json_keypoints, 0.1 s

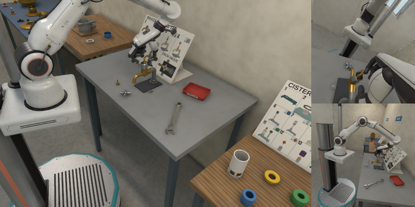R 543 170 979, -3 0 -100, -100 9 3, 27, tips 23 33 155, 23 101 156, 9 62 105, -14 57 94, -30 55 85. Base. Camera 223 -875 1570, 28 73 -62, 94 -33 4
{"arm": {"points": [546.7, 170.0, 1099.4, 566.3, 167.9, 978.7, 519.2, 172.0, 980.2], "thumb": [23.4, 32.7, 154.7], "index": [23.3, 100.7, 156.4], "middle": [9.2, 61.9, 105.3], "ring": [-13.8, 56.7, 93.9], "little": [-30.0, 55.4, 84.7]}, "base": [0.0, 0.0, 0.000]}

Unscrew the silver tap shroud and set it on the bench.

{"arm": {"points": [542.4, 153.6, 1092.5, 559.5, 151.9, 971.8, 517.2, 155.6, 973.3], "thumb": [23.4, 37.7, 153.7], "index": [23.3, 97.7, 155.4], "middle": [9.2, 61.9, 104.3], "ring": [-13.8, 57.7, 92.9], "little": [-30.4, 55.4, 84.1]}, "base": [0.1, -0.1, 0.000]}
